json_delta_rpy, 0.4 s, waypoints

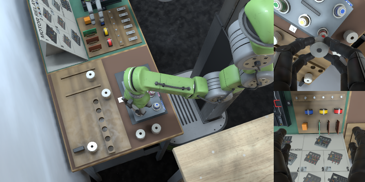R 415 -330 208, 0 0 -100, 0 100 0, 126, tips 18 -74 147, 18 74 147, -18 74 147, -18 -74 147. L 375 116 123, 0 0 -100, -54 84 0, 16, tips 19 15 146, 18 -17 145, -18 -16 145, -18 16 146. Base. Camera 513 488 1261, -13 -35 -93, -94 33 1

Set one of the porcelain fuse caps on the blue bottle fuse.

{"right": {"position": {"x": -0.3, "y": 0.0, "z": 0.1}}, "left": {"position": {"x": -57.3, "y": 3.3, "z": -3.0}, "rotation": {"roll": 0.1, "pitch": 0.2, "yaw": 49.1}, "grip": 0.01, "thumb": {"thumb_x": 0.0, "thumb_y": -9.1, "thumb_z": -4.0}, "index": {"index_x": 0.0, "index_y": 14.9, "index_z": -5.9}, "middle": {"middle_x": 0.0, "middle_y": 13.8, "middle_z": -5.6}, "ring": {"ring_x": 0.0, "ring_y": -14.9, "ring_z": -5.9}}}
